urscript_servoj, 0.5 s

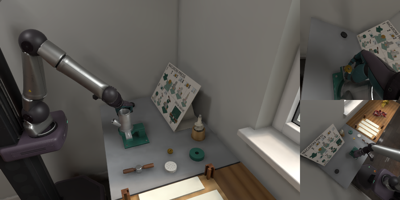R joints 27 21 11 114 49 43 -107, 471 -14 102, 0 0 -100, 60 80 0, 15, tips 15 26 125, 15 68 126, 6 45 69, -9 41 63, -22 40 57. Torso joints 613. Base. Camera 403 -882 700, 22 84 -50, 96 -28 -5
servoj([0.4707, 0.3643, 0.1844, 1.9951, 0.8574, 0.7479, -1.8742])
rq_move(215)
set_thumb([0.015, 0.026, 0.125])
set_index([0.015, 0.068, 0.126])
set_middle([0.006, 0.045, 0.069])
set_ring([-0.009, 0.041, 0.063])
set_little([-0.022, 0.040, 0.057])
set_torso([0.613])
set_base([0.000, 0.000, 0.0000])

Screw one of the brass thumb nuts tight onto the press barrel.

servoj([0.4694, 0.3647, 0.1838, 1.9942, 0.8562, 0.7472, -1.8722])
rq_move(243)
set_thumb([-0.002, 0.035, 0.124])
set_index([0.031, 0.060, 0.125])
set_ring([-0.009, 0.041, 0.062])
set_little([-0.021, 0.040, 0.056])
set_base([0.000, 0.000, 0.0001])
